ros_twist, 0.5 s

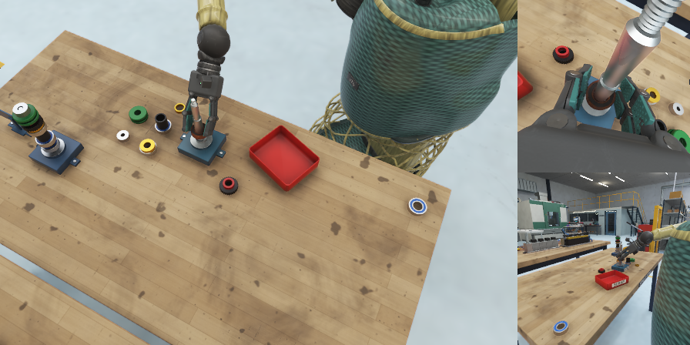R 702 2 99, 48 60 -64, 78 -63 0, 49. Camera 806 639 966, -20 -44 -87, -92 40 1

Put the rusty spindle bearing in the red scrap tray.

twist: {linear: {x: 0.002, y: 0.002, z: 0.030}, angular: {x: -0.02, y: 0.01, z: 0.00}}
gripper: {position: 0.039}
